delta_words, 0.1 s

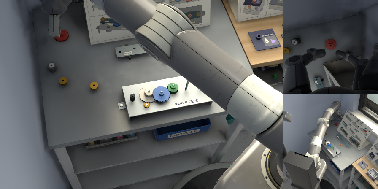R -235 932 775, -10 99 4, 2 -4 100, 27, tips 0 -27 157, 30 124 157, 0 24 160, -30 117 164. Base. Camera 1004, 3 87 49, 100 -4 0

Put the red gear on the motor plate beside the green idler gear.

R left 1 down 26 away 6 tipaway 0 close 1t500500500i500499500m500500500r500504496 B500500500
